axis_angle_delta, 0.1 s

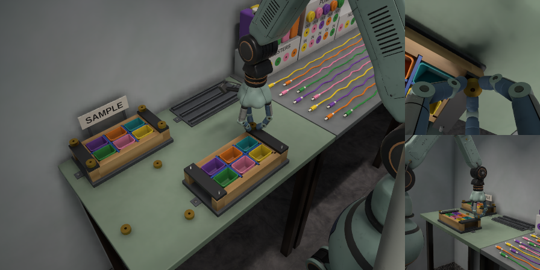R 396 -38 860, 0 0 -100, 2 -100 0, 18, tips 0 -17 146, 15 9 145, -15 9 146. Base. Camera -93 534 1496, 59 -46 -67, -65 -76 -5

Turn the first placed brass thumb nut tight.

position: 0.0 -0.1 0.1; rotation: 0.00 0.00 -1.00 27.0; gripper: 2.2; thumb: 0.0 2.9 -1.9; index: -3.4 -1.8 -2.8; middle: 3.5 -2.1 -2.9
base: 0.0 0.0 0.0
